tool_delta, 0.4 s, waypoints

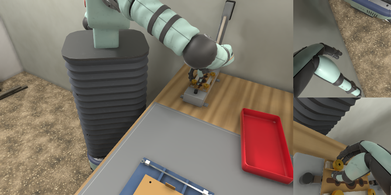R 251 528 769, -1 100 -1, -51 1 86, 28, tips 12 19 104, 20 60 105, 5 60 105. L -320 866 1252, -72 67 18, -69 -71 -13, 81, tips 13 10 103, 18 -89 104, 3 -89 105. Base. Camera 1366, 2 64 77, 100 -3 0

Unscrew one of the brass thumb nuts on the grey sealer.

R501500501499500593501t500499500i500500500m500500500 L500500500 B500500500
